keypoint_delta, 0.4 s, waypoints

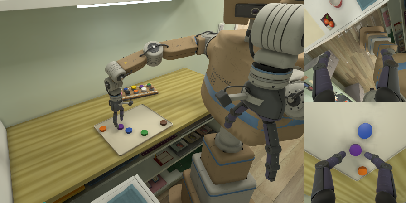R -196 614 801, 0 100 0, -19 0 -98, 48, tips 0 -33 146, 0 32 147. L 193 291 290, 0 100 0, -17 0 98, 126, tips 0 75 146, 0 -74 147. Base. Camera 661, -2 52 85, 100 3 0

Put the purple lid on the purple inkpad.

R500514501498501495501501504t500502500i500498500 L500500500
